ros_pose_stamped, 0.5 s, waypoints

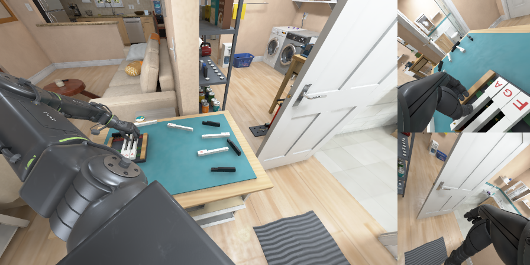R 517 -217 1413, 0 0 -100, 100 0 0, 81, tips 13 -10 103, 18 89 104, 3 90 105, -11 90 102, -24 88 86. L 220 616 910, 0 -1 -100, -76 65 -1, 16, tips 13 -25 104, 18 -53 106, 3 -54 106, -10 -53 102, -23 -54 92. Base. Head 42 46. Camera 112 55 1432, 52 46 -72, 67 -74 0
right_pose: {position: {x: 0.5171, y: -0.2168, z: 1.4128}, orientation: {x: -0.707, y: -0.707, z: 0.001, w: 0.000}}
right_gripper: {position: 0.0806}
right_thumb: {thumb_x: 0.0125, thumb_y: -0.0104, thumb_z: 0.1033}
right_index: {index_x: 0.0177, index_y: 0.0890, index_z: 0.1043}
right_middle: {middle_x: 0.0033, middle_y: 0.0896, middle_z: 0.1053}
right_ring: {ring_x: -0.0105, ring_y: 0.0899, ring_z: 0.1022}
right_little: {little_x: -0.0237, little_y: 0.0878, little_z: 0.0858}
left_pose: {position: {x: 0.2200, y: 0.6164, z: 0.9097}, orientation: {x: 0.417, y: -0.909, z: 0.006, w: 0.001}}
left_gripper: {position: 0.0161}
left_thumb: {thumb_x: 0.0127, thumb_y: -0.0248, thumb_z: 0.1045}
left_index: {index_x: 0.0177, index_y: -0.0533, index_z: 0.1058}
left_middle: {middle_x: 0.0034, middle_y: -0.0536, middle_z: 0.1056}
left_ring: {ring_x: -0.0104, ring_y: -0.0532, ring_z: 0.1022}
left_little: {little_x: -0.0231, little_y: -0.0542, little_z: 0.0915}
base: {forward: 0.0000, left: 0.0000, turn_left: 0.000}
head: {pan: 0.731, tilt: 0.802}

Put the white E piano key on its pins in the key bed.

right_pose: {position: {x: 0.5173, y: -0.2164, z: 1.4128}, orientation: {x: -0.707, y: -0.707, z: 0.001, w: 0.001}}
left_pose: {position: {x: 0.2199, y: 0.6168, z: 0.9388}, orientation: {x: 0.418, y: -0.909, z: 0.007, w: 0.001}}
left_gripper: {position: 0.0246}
left_thumb: {thumb_x: 0.0127, thumb_y: -0.0201, thumb_z: 0.1045}
left_index: {index_x: 0.0177, index_y: -0.0583, index_z: 0.1058}
left_middle: {middle_x: 0.0034, middle_y: -0.0586, middle_z: 0.1056}
left_ring: {ring_x: -0.0104, ring_y: -0.0582, ring_z: 0.1022}
left_little: {little_x: -0.0231, little_y: -0.0602, little_z: 0.0915}
base: {forward: -0.0001, left: 0.0001, turn_left: 0.000}
